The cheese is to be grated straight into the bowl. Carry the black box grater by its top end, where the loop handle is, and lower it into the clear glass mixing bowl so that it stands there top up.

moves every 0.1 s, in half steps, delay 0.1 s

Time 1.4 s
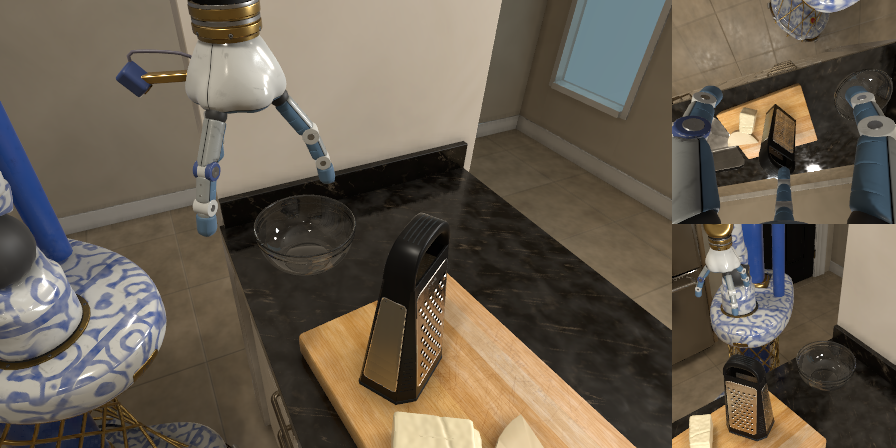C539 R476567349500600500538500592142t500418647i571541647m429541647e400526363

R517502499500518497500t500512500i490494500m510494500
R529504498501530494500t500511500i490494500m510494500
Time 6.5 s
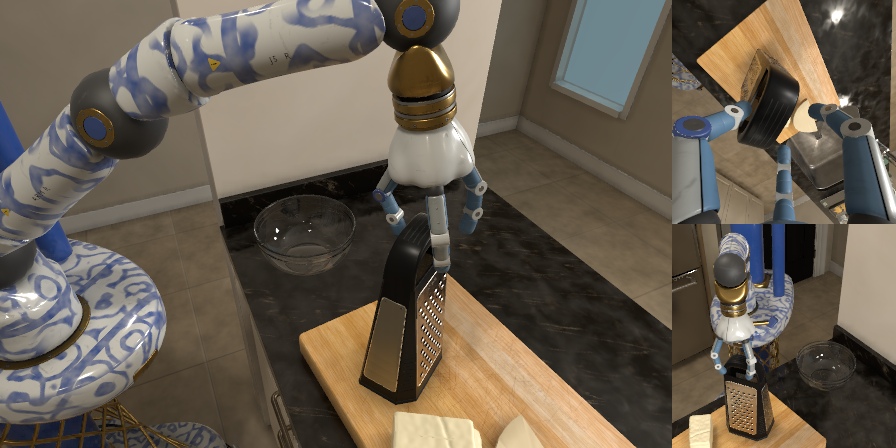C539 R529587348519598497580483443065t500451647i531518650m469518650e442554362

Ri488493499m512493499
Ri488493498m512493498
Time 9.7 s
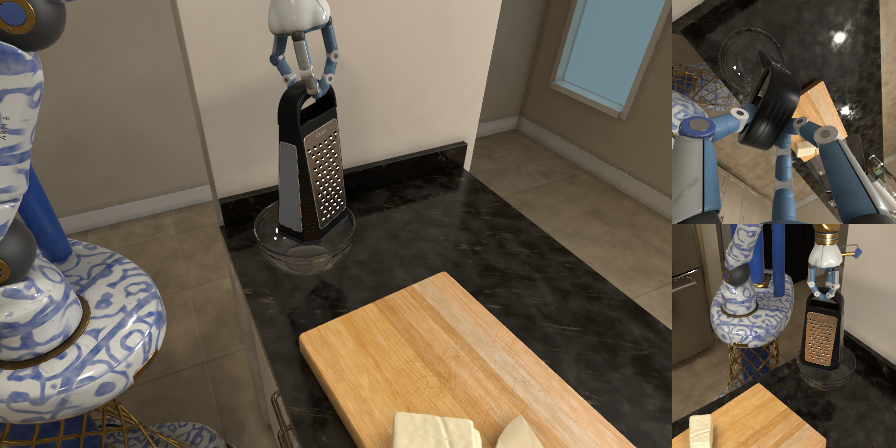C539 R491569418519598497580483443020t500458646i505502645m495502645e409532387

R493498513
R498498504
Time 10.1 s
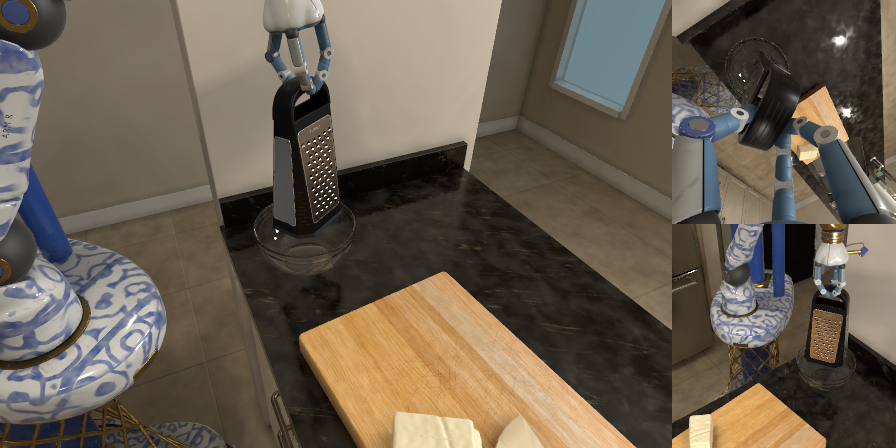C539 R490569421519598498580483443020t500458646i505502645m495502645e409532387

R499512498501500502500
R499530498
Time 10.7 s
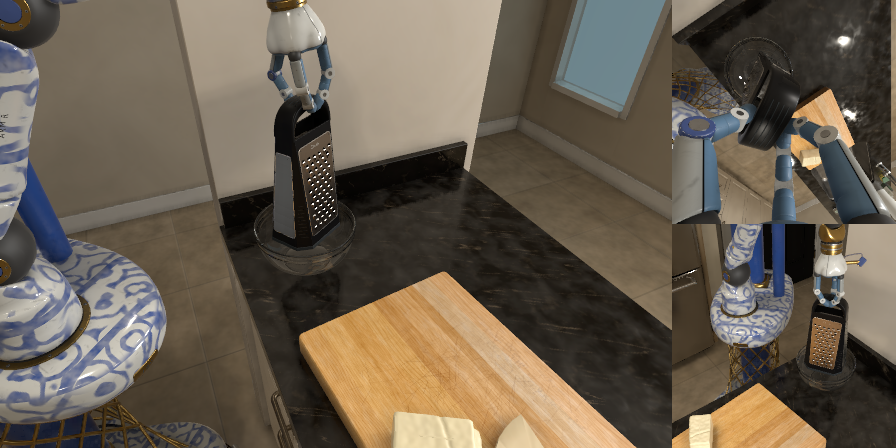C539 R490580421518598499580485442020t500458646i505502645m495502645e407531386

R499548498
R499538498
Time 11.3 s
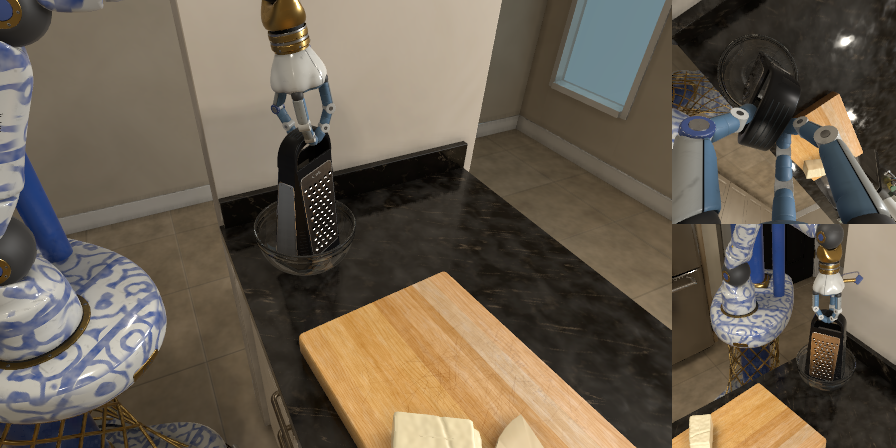C539 R490591421518598500580485442019t500458646i505502645m495502645e406530385

hold
hold
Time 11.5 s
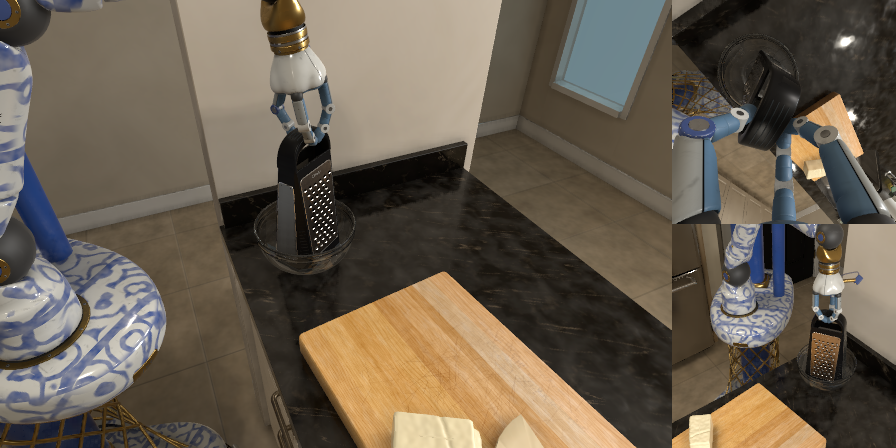C539 R490592421517598500580486442019t500458646i505502645m495502645e407530385

hold
hold
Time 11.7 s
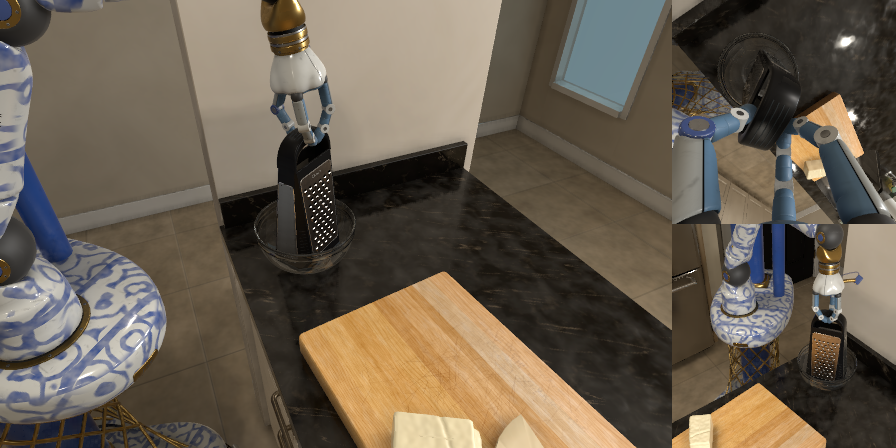C539 R490592421517598500580486442019t500458646i505502645m495502645e407530385

Rm530483473
hold
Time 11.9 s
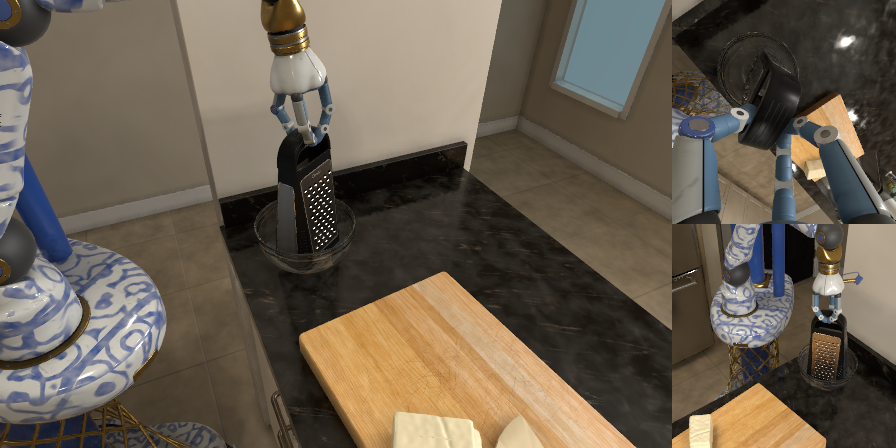C539 R490592421517599500580486442019t500458646i505503645m495502645e407530385

R502502499t500517496i479488483m521488483
Rt500479500i507504500m493504500
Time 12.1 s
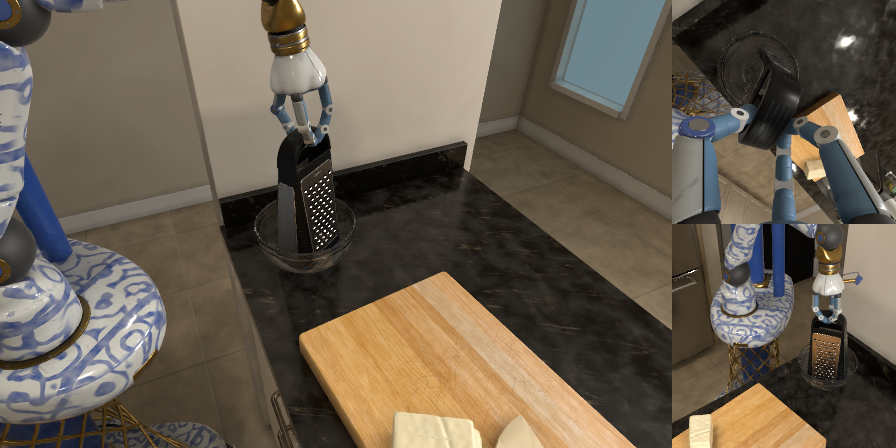C539 R490592421517599500580486442019t500458646i505503645m495503645e407530385

Rt500475498i508505500m493505500
Rt500475497i511507503m489507503
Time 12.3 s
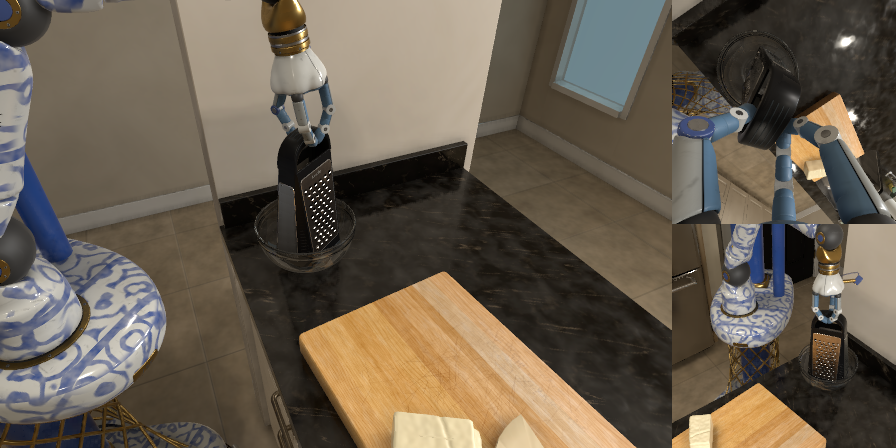C539 R490592421517599500580486442028t500448647i507503645m493503645e407530385

Rt500484498i513508504m487508504
Rt500495501i514508504m486508504
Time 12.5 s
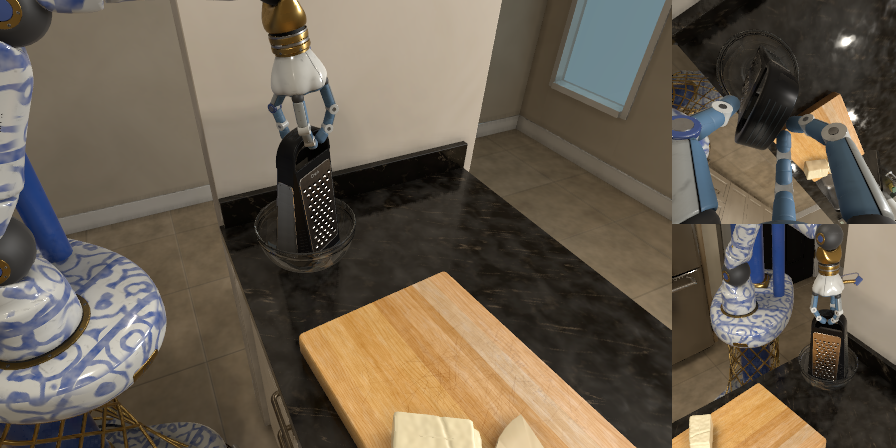C539 R490592421517599500580486442046t500435645i512507646m488506646e407530385

Rt500499503i513508503m487508503
Rt500499502i513508502m487508502
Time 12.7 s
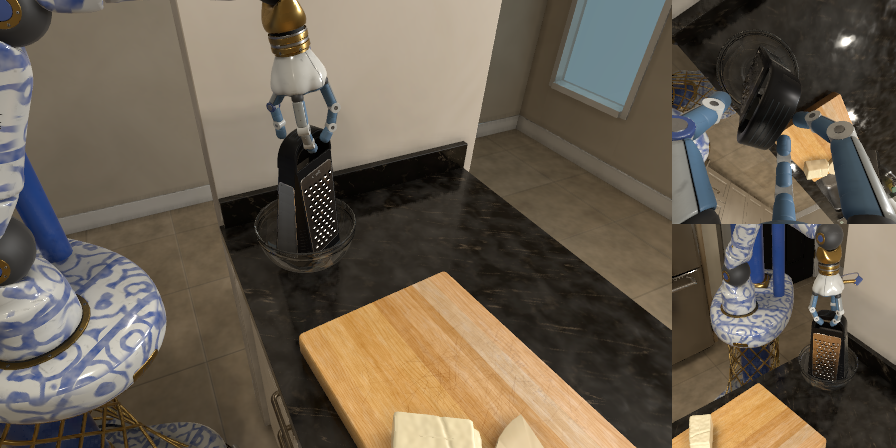C539 R490592421517598500580486442063t500428644i520511648m480511648e407530385

Ri512507501m488507501
Ri512507500m488507500
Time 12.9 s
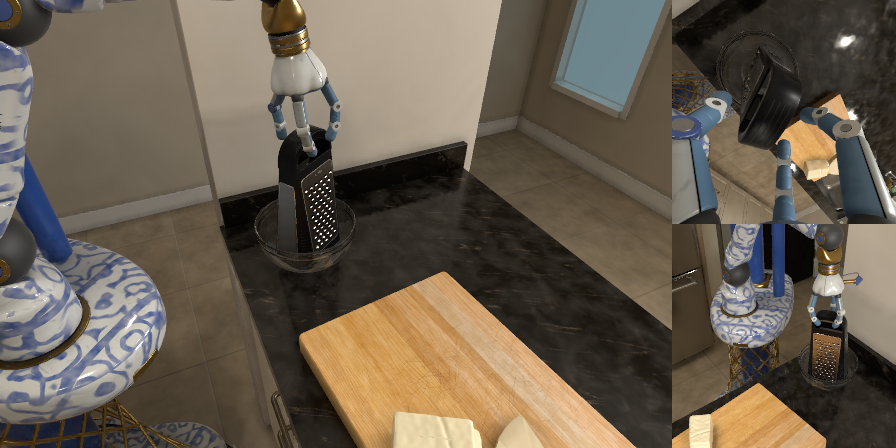C539 R490592421517598500580486442074t500428646i528516650m473516650e407530385

Ri512507499m489507499
Ri511507498m489507498
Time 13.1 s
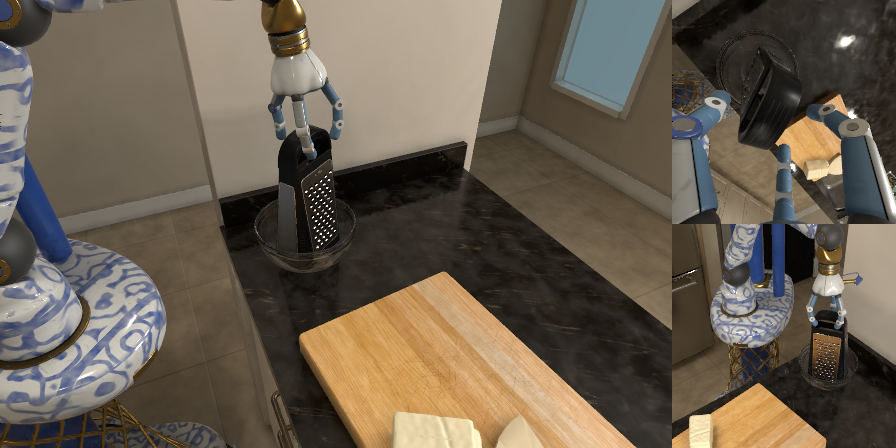C539 R490592421517598500580486442086t500427646i535520650m465520650e407530385

Ri511507498m488507498
R500498500t500507501i506503497m493504497
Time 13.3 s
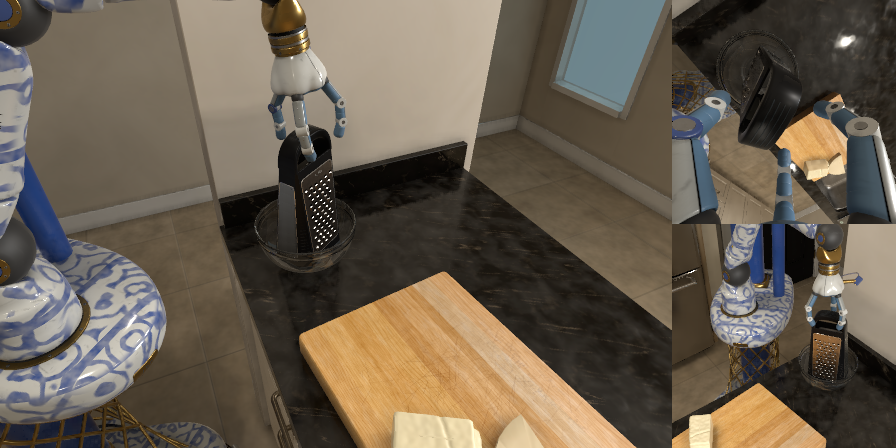C539 R490592421517598500580486442097t500427646i542524649m459524649e407530385

R500482500t500512500i508504498m492504498
R497462500t500505500i511506499m490506499
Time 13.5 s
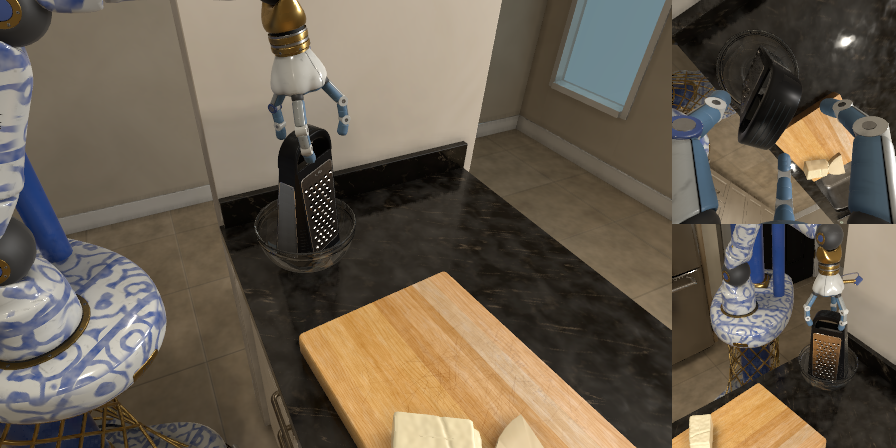C539 R490592421517598500580486442105t500429647i547528648m453528648e407530385

R492436496t500495499i513507499m487507499
R485418494t500493500
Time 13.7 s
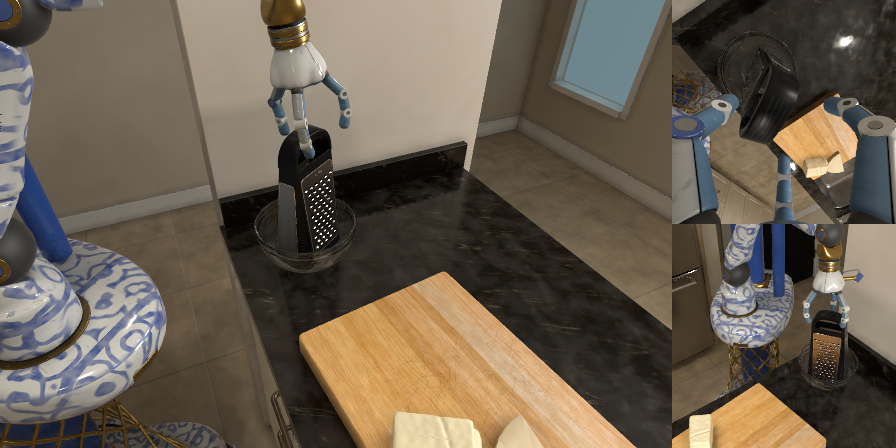C539 R490587421517598500580486442111t500435647i555532647m446532647e406530385

R469420486
R452434477i502501500m498501500
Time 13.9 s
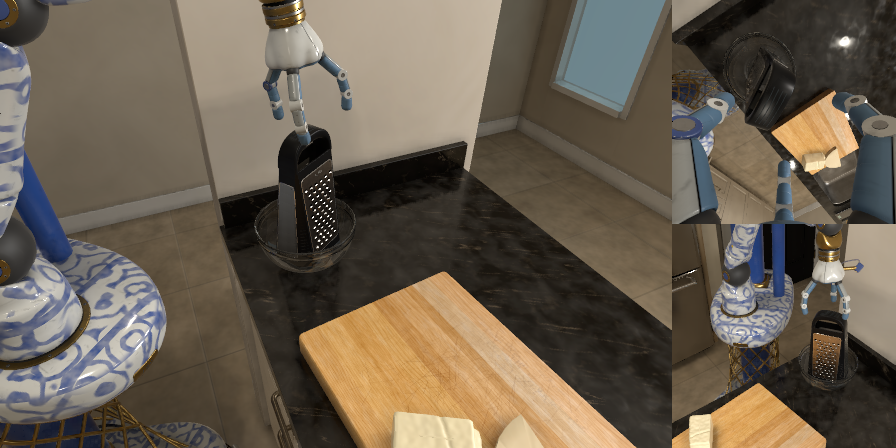C539 R489580420518598500580486442122t500430647i560534647m440534647e406530385

R452452477
R464470483
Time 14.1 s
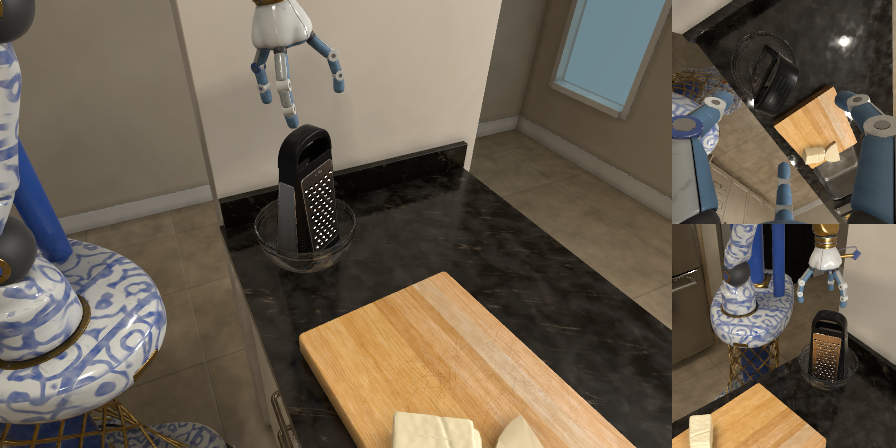C539 R484572418518598500580485442125t500429647i561535646m439535646e402528383

R483486491
hold
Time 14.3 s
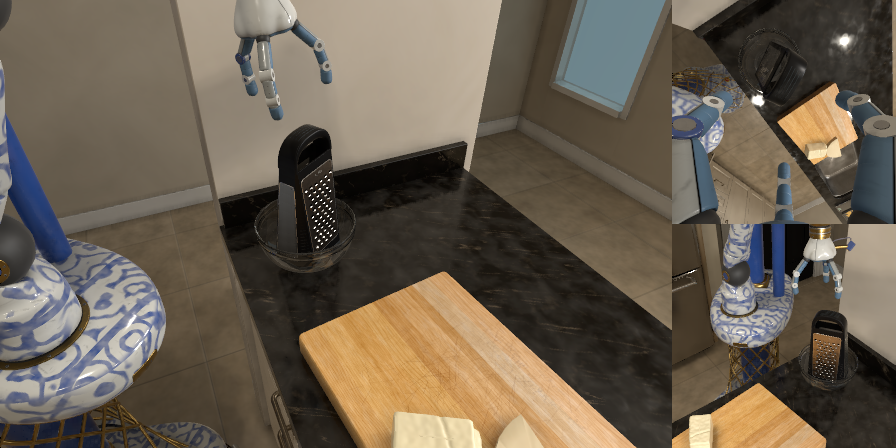C539 R480569416518598500580485442126t500429647i562535647m438536647e398527381

R499498498
hold
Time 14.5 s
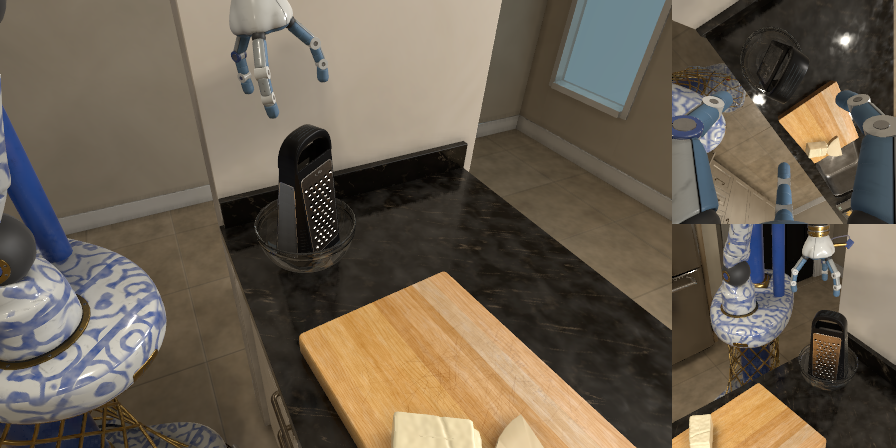C539 R479568416517598500580486442126t500429647i562535647m438536647e398526380

hold
hold
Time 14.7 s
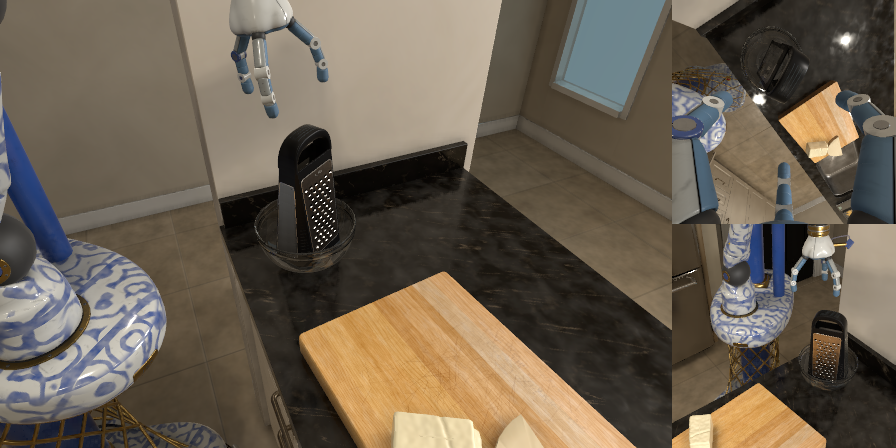C539 R479568416517598500580486442126t500429647i562535647m438536647e398526380

R500500500
hold
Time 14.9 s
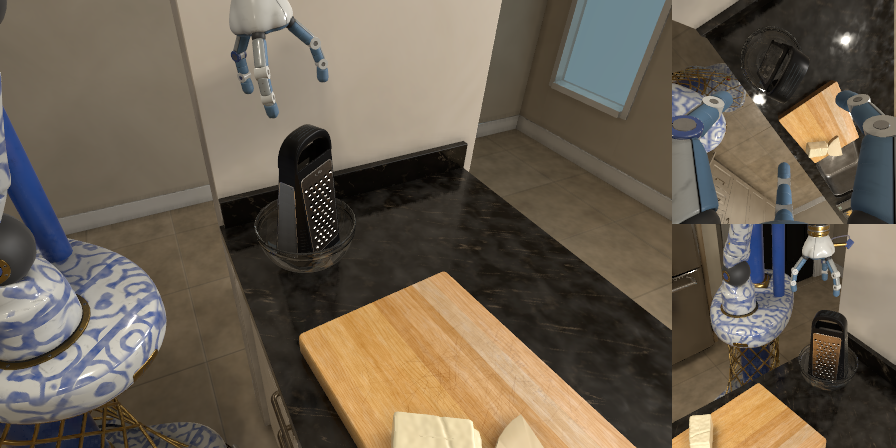C539 R479568416517598500580486442126t500429647i562535647m438536647e398526380

hold
hold
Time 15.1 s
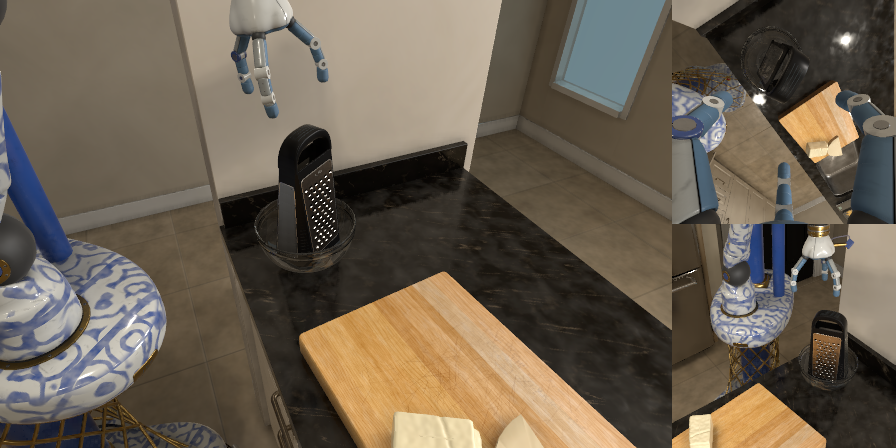C539 R479568416517598500580486442126t500429647i562535647m438536647e398526380

done
